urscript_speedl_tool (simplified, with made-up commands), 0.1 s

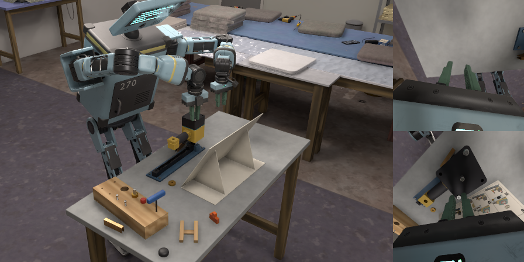R 8 838 1650, 0 100 0, 86 -1 51, 15. L 142 897 1927, 1 100 0, -82 0 -58, 29. Base. Camera 1042, 1 48 88, 100 -2 0

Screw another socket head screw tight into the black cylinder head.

right: speedl(in_tool([-0.006, 0.001, -0.001, -0.04, -0.06, -1.89]), a=5)
right: rq_move(220)
left: speedl(in_tool([0.000, 0.000, 0.000, 0.00, 0.00, 0.00]), a=5)
left: rq_move(187)
set_base([0.000, 0.000, 0.00])
